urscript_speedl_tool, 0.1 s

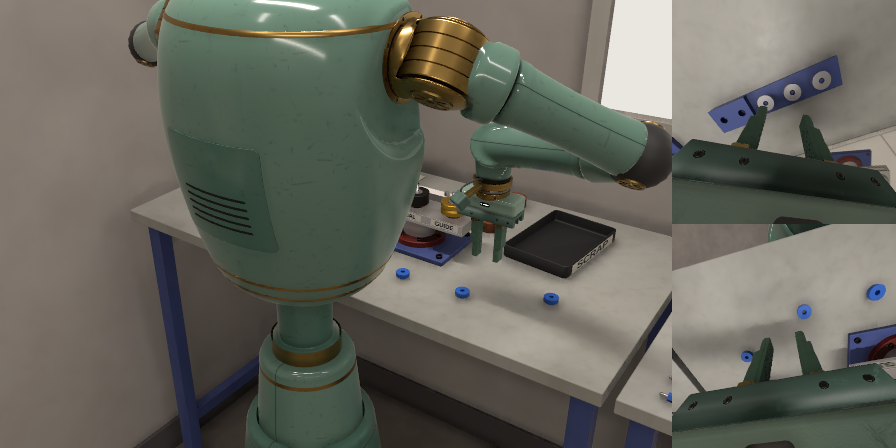R 261 687 1203, 0 100 0, -80 0 61, 32. L -162 713 1630, 0 100 0, -28 0 96, 46. Base. Camera 798, -1 46 89, 100 3 0

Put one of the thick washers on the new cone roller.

speedl(in_tool([0.000, 0.000, 0.000, 0.00, 0.00, 0.00]), a=5) # right
rq_move(182) # right
speedl(in_tool([0.155, 0.125, 0.096, 0.05, -0.02, 0.41]), a=5) # left
rq_move(149) # left
set_base([0.000, 0.000, 0.00])
